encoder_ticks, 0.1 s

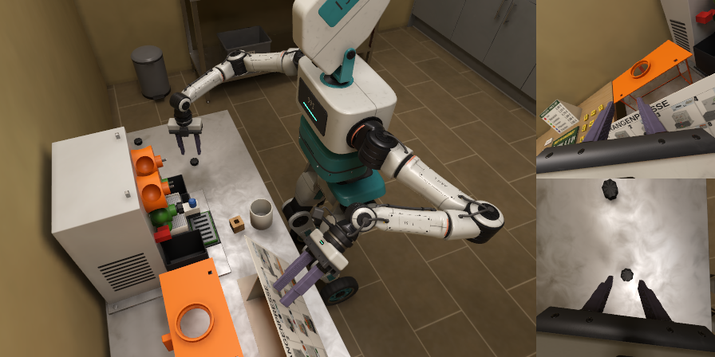R joints 64 49 -73 80 74 -84 -41, 518 -339 83, 0 -1 -100, -94 35 0, 58. L joints 100 116 -94 138 48 -51 -164, 435 494 349, 84 23 -50, -6 -86 -50, 52. Torso joints 362. Base. Camera 598 834 1190, -23 -62 -75, -94 34 0
2782,2609,1213,2954,2892,1090,1582,58,3184,3364,977,3615,2591,1466,183,52,362,0,0,2048

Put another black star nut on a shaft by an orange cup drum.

2767,2605,1211,2943,2885,1107,1583,58,3184,3363,977,3615,2590,1465,183,52,361,0,0,2048
